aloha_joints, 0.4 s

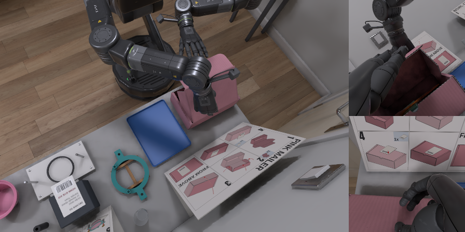R joints 108 16 -81 55 90 -79 70, 675 -41 156, -25 53 -81, 85 -28 -44, 26, tips 15 26 124, 24 67 125, 6 67 125, -10 41 66, -22 39 60. L joints 101 25 -101 135 0 -90 98, 482 -27 132, 67 -23 -70, -67 23 -71, 30, tips 56 -104 75, 27 -143 97, 4 -153 101, -18 -145 97, -40 -123 85. Torso joints 164. Base. Camera 822 -371 851, -22 23 -95, 50 86 9
[1.768, 0.435, -1.762, 2.354, 0.004, -1.576, 1.707, 0.31, 0.056, -0.104, 0.075, 0.027, -0.143, 0.097, 0.004, -0.153, 0.101, -0.018, -0.145, 0.097, -0.040, -0.123, 0.085, 1.894, 0.286, -1.413, 0.952, 1.563, -1.377, 1.225, 0.27, 0.015, 0.026, 0.124, 0.024, 0.067, 0.125, 0.006, 0.067, 0.125, -0.010, 0.041, 0.066, -0.022, 0.039, 0.060, 0.164, 0.000, 0.000, 0.000]

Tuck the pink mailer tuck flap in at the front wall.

[1.712, 0.427, -1.828, 2.325, -0.116, -1.573, 1.740, 0.31, 0.056, -0.104, 0.075, 0.027, -0.144, 0.097, 0.004, -0.153, 0.102, -0.018, -0.145, 0.097, -0.040, -0.123, 0.085, 1.883, 0.323, -1.418, 1.038, 1.536, -1.344, 1.269, 0.28, 0.013, 0.026, 0.124, 0.024, 0.067, 0.125, 0.006, 0.067, 0.125, -0.010, 0.041, 0.065, -0.021, 0.039, 0.060, 0.165, 0.000, 0.000, 0.000]
